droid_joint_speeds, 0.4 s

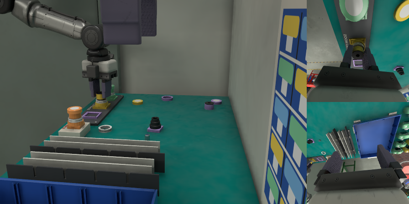R joints 28 46 -50 121 50 -98 57, 385 -228 280, 0 0 -100, 0 -100 0, 94. L joints -35 17 -3 110 12 -73 86, 157 301 55, 0 0 -100, 97 -23 0, 29. Torso joints 604. Base. Camera 467 -595 302, -15 95 -29, 99 16 -1

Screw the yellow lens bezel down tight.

[0.00, 0.00, 0.00, 0.00, 0.00, 0.00, 0.00, 0.00, 0.10, 0.48, -0.47, 0.00, 0.13, 0.14, -0.92, 0.56, 0.000, 0.000, 0.000, 0.000]
